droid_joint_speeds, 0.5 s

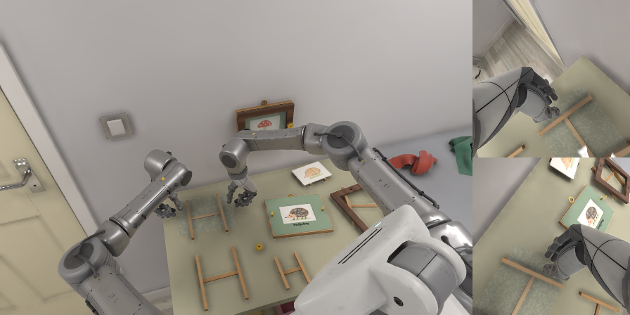R joints 97 21 -106 54 -68 74 -36, 687 41 56, 6 50 -87, -10 -86 -50, 14, tips 16 35 134, 25 66 136, 7 66 135, -11 43 71. L joints 63 48 -57 88 71 -98 131, 711 249 57, -6 -49 -87, -11 -86 50, 14, tips 16 -35 134, 26 -65 135, 7 -65 136, -11 -43 71. Torso joints 656. Base. Camera -47 205 898, 74 -18 -65, -27 -96 -4

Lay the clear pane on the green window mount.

[-0.08, -0.05, -0.02, -0.05, -0.04, -0.07, 0.00, 0.86, 0.000, 0.000, 0.000, 0.000, 0.000, 0.000, 0.000, 0.000, 0.000, 0.000, 0.000, 0.000, -0.07, -0.05, -0.03, -0.05, -0.07, 0.08, -0.02, 0.87, 0.000, 0.000, 0.000, 0.000, 0.000, 0.000, 0.000, 0.000, 0.000, 0.000, 0.000, 0.000, 0.000, 0.000, 0.000, 0.000]
